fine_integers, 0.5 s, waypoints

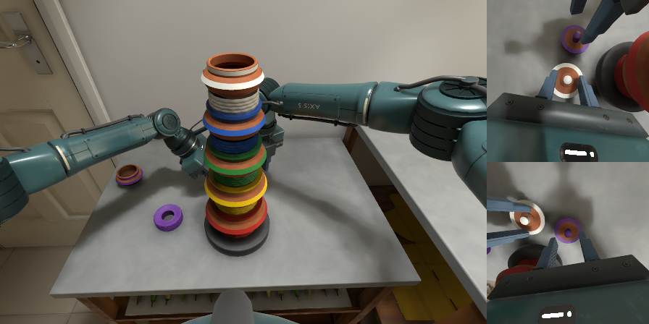R 563 -55 61, 3 2 -100, 50 -87 0, 42. L 566 37 34, 0 -59 -81, -100 0 0, 39. Base. Camera 113 -3 492, 74 -3 -67, -4 -100 0
56295,-5490,6144,-30286,-8056,-560,4154,56609,3731,3429,18627,-18580,6012,3937,0,0,0

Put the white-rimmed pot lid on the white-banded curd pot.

56292,-5488,6138,-30285,-8056,-558,4154,56614,3830,3428,18644,-18575,6009,37,-3,1,-1
